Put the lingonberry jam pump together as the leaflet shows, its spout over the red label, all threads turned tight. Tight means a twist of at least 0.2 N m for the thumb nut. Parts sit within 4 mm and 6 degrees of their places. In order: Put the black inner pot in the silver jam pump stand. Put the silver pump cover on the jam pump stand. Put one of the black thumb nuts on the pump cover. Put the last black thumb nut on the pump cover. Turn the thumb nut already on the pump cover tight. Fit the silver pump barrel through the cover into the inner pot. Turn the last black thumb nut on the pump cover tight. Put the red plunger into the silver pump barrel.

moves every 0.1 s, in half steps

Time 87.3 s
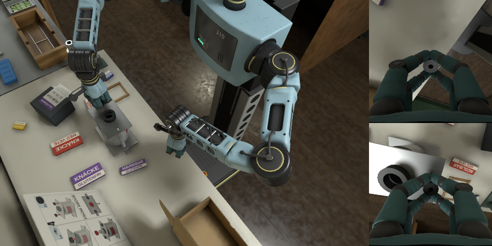C559 R430707395500600500431500573000t519495631i519507631m481507631r481494630e437636470 L502731360500600500543500590000t519505631i519493631m481495631r481508631e560653315

R503498501500648500500
R503498501500648500500e502490493
R503498501500648500500
R503498501500646500500
R503498501500646500500
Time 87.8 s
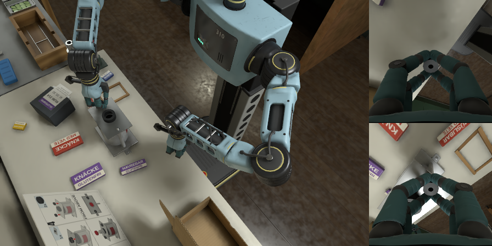C559 R430707395500600500528500596000t519495631i519507631m481507631r481494630e437635470 L502731360500600500543500590000t519505631i519493631m481495631r481508631e560653315

R503498501500648500500
R503498501500648500500e502490495
R503498501500648500500
R503498501500646500500
R503498501500646500500
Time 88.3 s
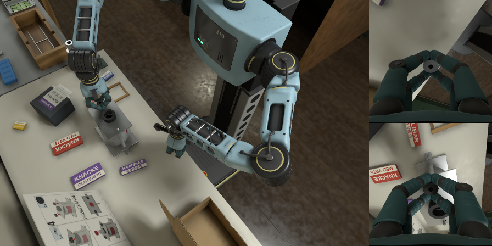C559 R430707395500600500597500525000t519495631i519507631m481506631r481494630e438633469 L502731360500600500543500590000t519505631i519493631m481495631r481508631e560653315

R503498501500646500500e504488492
R503498501500648500500
R503498501500648500500
R503498501499648498500
R503498501499648498500
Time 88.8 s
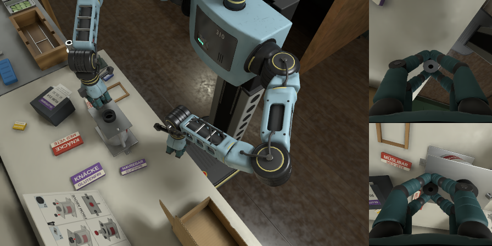C559 R430707395500600500570500429000t519495631i519507631m481506631r481493630e438631469 L502731360500600500543500590000t519505631i519493631m481495631r481508631e560653315

R503498501500640500500
R503498501500600500500
R503498501500556500500
hold
Rt500505498i500495498m500495498r500505498
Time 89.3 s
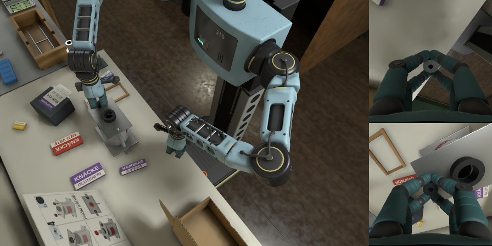C559 R430707395501600500523500403000t519495631i519507631m481506631r481494630e438630468 L502731360500600500543500590000t519505631i519493631m481495631r481508631e560653315

hold
hold
R503498501500494500500t499504498i500495498m500496498r500504498e502492495
R503498501500482500500t499498499i500500499m500501499r500499499e501496497
R502498499500444500500t499493500i500505500m500506500r500494500
R502498499500404500500t500491500i500507500m500508500r500493500
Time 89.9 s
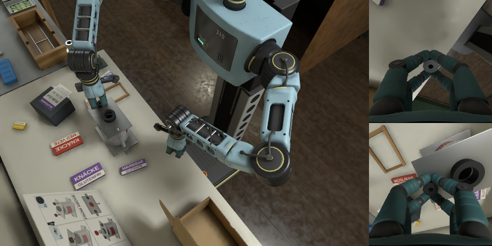C559 R430707395501600500533500406000t519493631i519508631m481508630r481491630e438629468 L502731360500600500543500590000t519505631i519493631m481495631r481508631e560653315

R503498501500374500500t500491500i500507500m500508500r500493500
R501500502498360501500t500493500m500506500
R501500502498356501500t500498500i500502500m500502500r500498500
R501500502498354501500 L501498502
R503498501500354500500t500502500e499506498
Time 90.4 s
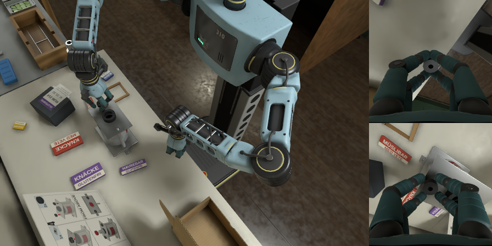C559 R430707395501600500596499472014t519484631i519515631m481515631r481485631e438632469 L502731360500600500543500590000t519505631i519493631m481495631r481508631e560653315

R503498501501354502500
R503498501501354502500
R503498501500354500500
R503498501500354500500
R501500502500354500500
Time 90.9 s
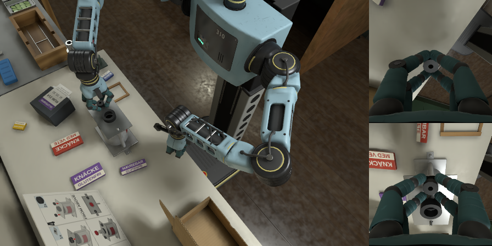C559 R430707395501600500574499568013t519486631i519515631m481515631r481485631e437634469 L502731360500600500543500590000t519505631i519493631m481495631r481508631e560653315

R501498502498354501500
R501500504498354501500e499504498
R503498503500354500500
R503498501500354500500
R503498501500354500500
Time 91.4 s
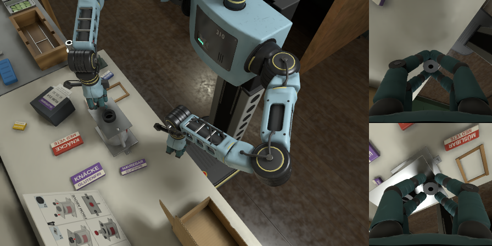C559 R430707395500600500479500598013t519486631i519515631m481515631r481485631e437635470 L502731360500600500543500590000t519505631i519493631m481495631r481508631e560653315

R501500502500354500500
R501500502500354500500
R501498502500354500500
R503498501500354500500e500504500
R501500502500354500500
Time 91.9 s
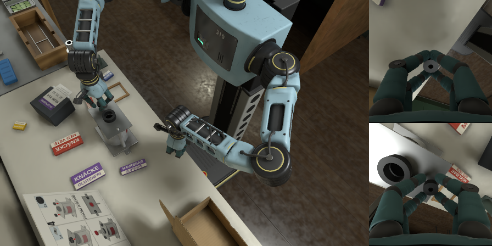C559 R430707395500600501405500532013t519486631i519515631m481515631r481485631e437637470 L502731360500600500543500590000t519505631i519493631m481495631r481508631e560653315

R501498502500354500500
R501498502499354498500
R503498501499354498500
R503500501500354500500e500504500
R503500501500354500500
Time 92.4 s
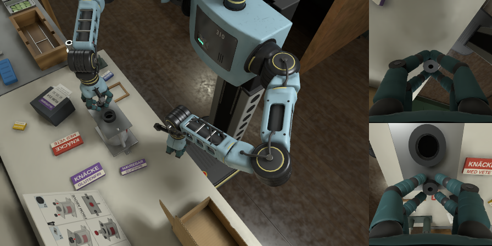C559 R430707395500600500424500435013t519486631i519515631m481515631r481485631e437639470 L502731360500600500543500590000t519505631i519493631m481495631r481508631e560653315

R503498501500362500500
R503498501500400500500
hold
R501500502500478500500
hold
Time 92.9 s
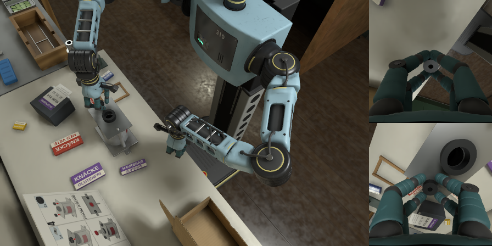C559 R430707395500600500477500403013t519486631i519515631m481515631r481485631e437639470 L502731360500600500543500590000t519505631i519493631m481495631r481508631e560653315

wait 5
R501498504
hold
hold
hold
Rt500505500i500495500m500496500r500504500
R503500501500502500500
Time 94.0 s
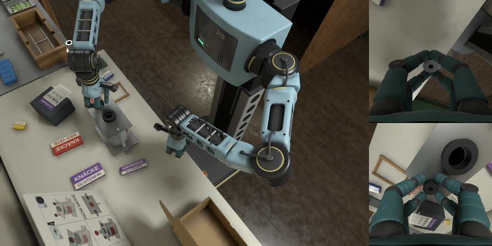C559 R430707395500600500478500402009t519488631i519513631m481514631r481486631e437639471 L502731360500600500543500590000t519505631i519493631m481495631r481508631e560653315

Rt500505500
R503498501500504500500t500505500i500495500m500496500r500504500
Rt500505500i500495500m500496500
R501498502500512500500t500505500r500504500
R501500502500548500500i500495500m500496501r500504501
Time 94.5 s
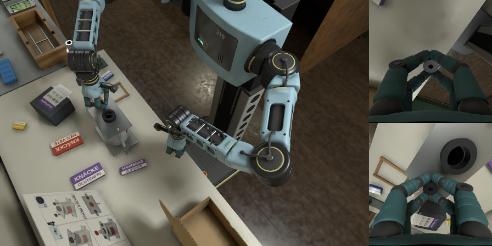C559 R430707395500600500473500404000t519494632i519508632m481509631r481491631e437639471 L502731360500600500543500590000t519505631i519493631m481495631r481508631e560653315

R501500502500592500500m500496500r500499500e501492497
R501500502500624500500t500502499i500498499m500497500r500501500
R501500502500640500500t500505498i500494497m500495497r500504498
R501500502500644500500t500508496i500491495m500492495r500508496
R501500502501646502500m500493496
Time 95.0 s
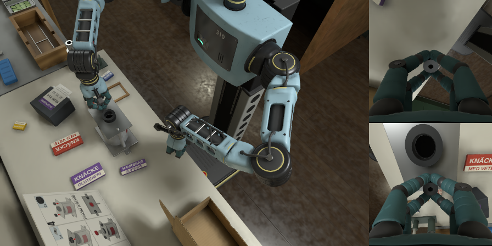C559 R430707395501600500409501459000t519494631i519506631m481507630r481493630e437638470 L502731360500600500543500590000t519505631i519493631m481495631r481508631e560653315

R501498502501646502500i500491496m500493497r500507497
R501498502501648502500e501494497
R501498502498648501500
R501498502498648501500
R503498503500646500500e501492497
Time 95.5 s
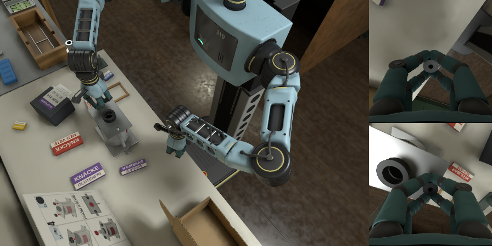C559 R430707395500600500419500558000t519494631i519506631m481507631r481493630e437637470 L502731360500600500543500590000t519505631i519493631m481495631r481508631e560653315

R503498501500646500500
R503498501500646500500
R503498501500648500500
R501498502500648500500e502488495
R501498502500648500500
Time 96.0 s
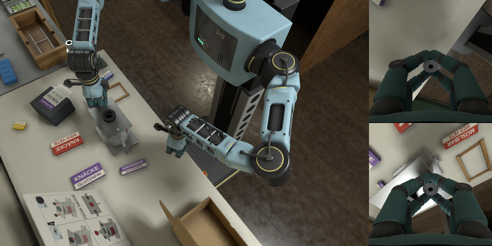C559 R430707395501600500508500600000t519495631i519506631m481507631r481494630e437636470 L502731360500600500543500590000t519505631i519493631m481495631r481508631e560653315

R503498501500646500500
R503498501500646500500
R503498501500646500500
R503498501502648499500
R503498501502648499500e502492495
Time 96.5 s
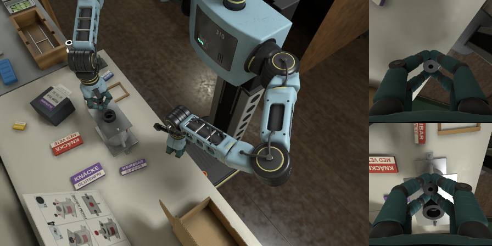C559 R430707395501600500590500543000t519495631i519506631m481507631r481494630e437634470 L502731360500600500543500590000t519505631i519493631m481495631r481508631e560653315

R503498501500648500500
R503498501500646500500
R503498501500646500500e504486492
R501498502500646500500
R501498502500648500500
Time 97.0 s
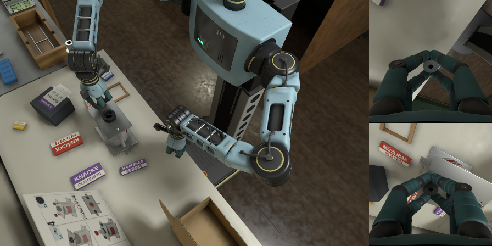C559 R430707395500600500583500445000t519495631i519506631m481507631r481494630e438632469 L502731360500600500543500590000t519505631i519493631m481495631r481508631e560653315

R503498501500648500500
R503498501500640500500
R501498502500600500500
R501498502500556500500
hold
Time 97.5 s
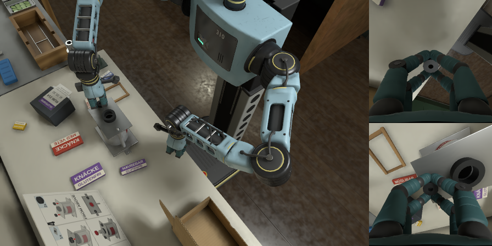C559 R430707395500600500524500403000t519495631i519506631m481507631r481494630e438630468 L502731360500600500543500590000t519505631i519493631m481495631r481508631e560653315

Rt500505498i500494497m500495498r500504499
hold
hold
R503498501500494500500t499504498i500495498m500496498r500503499
R503498501500482500500t499499499i500500499m500501499r500498499
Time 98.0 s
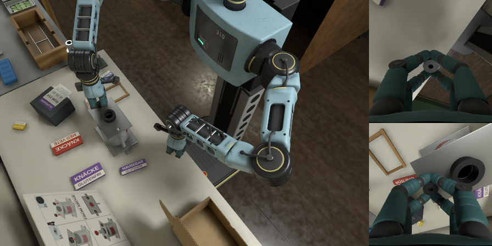C559 R430707395500600500524500403000t519494631i519507631m481507631r481493631e438630468 L502731360500600500543500590000t519505631i519493631m481495631r481508631e560653315

R503498501500444500500t499493500i500506500m500505500r500494500
R501498502500404500500t500491500i500507500m500507500r500492500
R501498502500374500500t500492500i500507500m500508501r500493501e498508501
R501500502500360500500m500505500
R503500501500356500500t500499500i500502500m500502500r500498500
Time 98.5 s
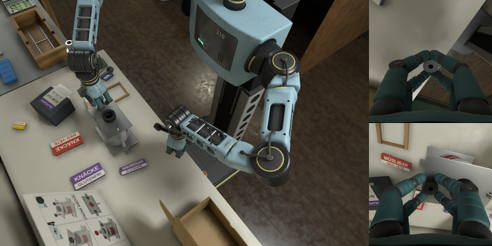C559 R430707395500600500582500443013t519485631i519514631m481515631r481485631e438631469 L502731360500600500543500590000t519505631i519493631m481495631r481508631e560653315

R503500501500354500500
R503500501500354500500
R501500502500354500500r500501500
R501498502500354500500e500504500
R501498504500354500500
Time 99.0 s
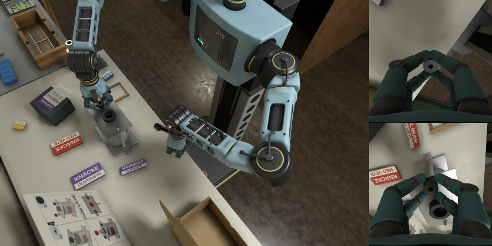C559 R430707395500600500591499542013t519485631i519515631m481515631r481486631e438634469 L502731360500600500543500590000t519505631i519493631m481495631r481508631e560653315

R503498501498354501500
R503498501500354500500
R503500501500354500500
R501498502500354500500
R501500504500354500500
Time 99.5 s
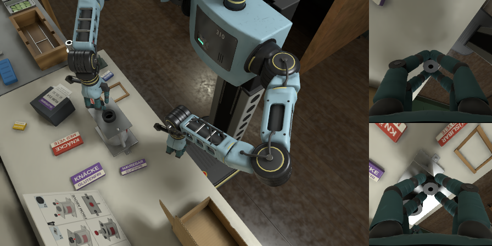C559 R430707395500600501511499599013t519485631i519515631m481515631r481486631e437635470 L502731360500600500543500590000t519505631i519493631m481495631r481508631e560653315

R503498501500354500500e500502500
R503500501500354500500
R503498501500354500500
R501500502500354500500
R501498502499354498500
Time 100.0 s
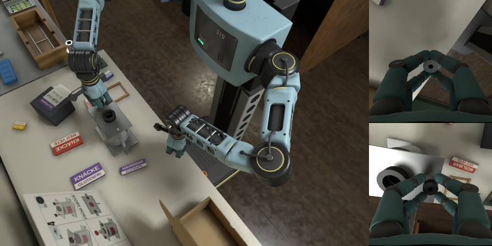C559 R430707395500600501420500560013t519485631i519515631m481515631r481486631e437637470 L502731360500600500543500590000t519505631i519493631m481495631r481508631e560653315

R501498502499354498500
R501500504500354500500
R503500501500354500500e500504500
R503498501500354500500
R503498501500354500500
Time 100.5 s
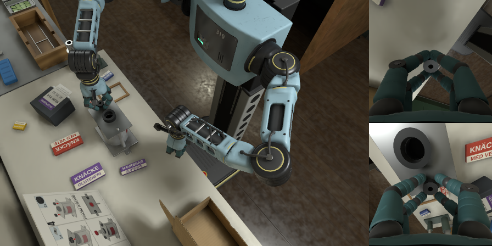C559 R430707395500600500407500462013t519485631i519515631m481515631r481486631e437638470 L502731360500600500543500590000t519505631i519493631m481495631r481508631e560653315

R503498501500354500500
R503500501500354500500
R501500502499362498500e500504500
R501500502500400500500
R501498502500444500500
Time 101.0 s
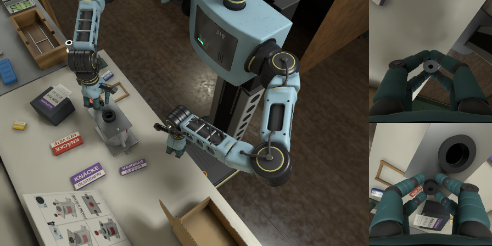C559 R430707395500600500473500404013t519485631i519515631m481515631r481486631e437639471 L502731360500600500543500590000t519505631i519493631m481495631r481508631e560653315

hold
hold
hold
hold
R503500501500502500500t500505500i500495500m500496500r500504500
hold
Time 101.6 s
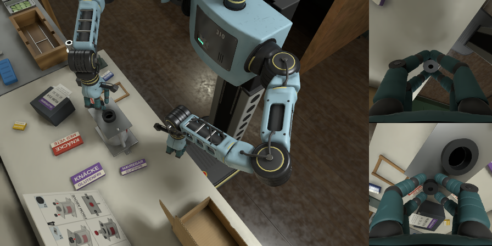C559 R430707395500600500478500403009t519487631i519513631m481514631r481487631e437639471 L502731360500600500543500590000t519505631i519493631m481495631r481508631e560653315

R503500501500504500500t500505500m500496500r500505500
Rt500505500i500495500m500496500r500505500
Rt500505500i500495500m500496500r500505500
R501498502500510500500t500505500i500495500m500496500r500505500
R501498502500548500500i500499500m500495500r500499500
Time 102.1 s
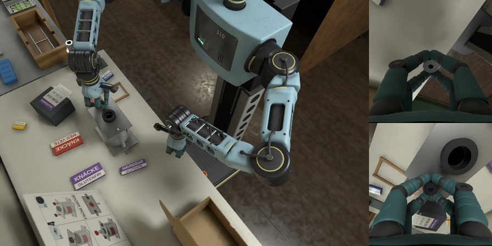C559 R430707395500600500473500404000t519493632i519508632m481509631r481492631e437639471 L502731360500600500543500590000t519505631i519493631m481495631r481508631e560653315

R501498502500592500500t500501500m500495500r500499500
R501500502500626500500t500504498i500494498m500496498r500505498
R501500502500640500500t500507497i500490496m500492496r500510496e501492497
R501500502500644500500
R501498502500646500500i500491496r500509496
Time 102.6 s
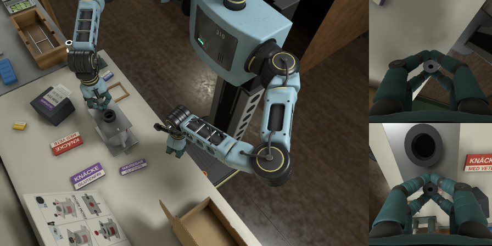C559 R430707395501600500409501459000t519494631i519506631m481507631r481494631e437638470 L502731360500600500543500590000t519505631i519493631m481495631r481508631e560653315

R503498501501646502500
R503498501501648502500
R501498502501648502500
R501498502498648501500e501490497
R501498502498646501500
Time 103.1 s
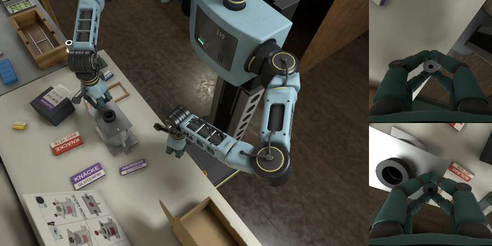C559 R430707395500600500419500558000t519494631i519506631m481507631r481495631e437637470 L502731360500600500543500590000t519505631i519493631m481495631r481508631e560653315

R501498502500646500500
R503498501500646500500
R501498502500648500500
R501498502500648500500
R501498502500648500500e502488495
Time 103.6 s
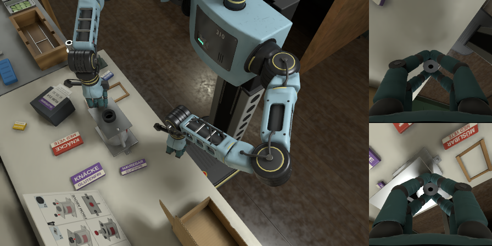C559 R430707395501600500509500600000t519494631i519506631m481507631r481495630e437636470 L502731360500600500543500590000t519505631i519493631m481495631r481508631e560653315

R501498502500646500500
R503498501500646500500
R503498501500646500500
R501498502500648500500
R503498501500648500500
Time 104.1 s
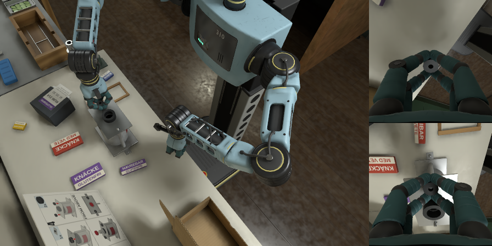C559 R430707395500600500590500543000t519494631i519506631m481507631r481495630e437634470 L502731360500600500543500590000t519505631i519493631m481495631r481508631e560653315

R503498503500648500500
R503498503500646500500e503486490
R503498501500646500500
R503498501500646500500
R503498501500648500500
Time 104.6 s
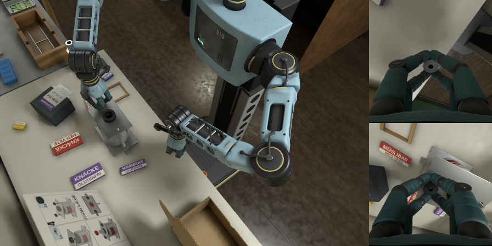C559 R430707395500600500583500444000t519494631i519506631m481507631r481495630e438632469 L502731360500600500543500590000t519505631i519493631m481495631r481508631e560653315

R503498501499648498500
R501498502499640498500
R501498502500600500500
R503498501500556500500
hold
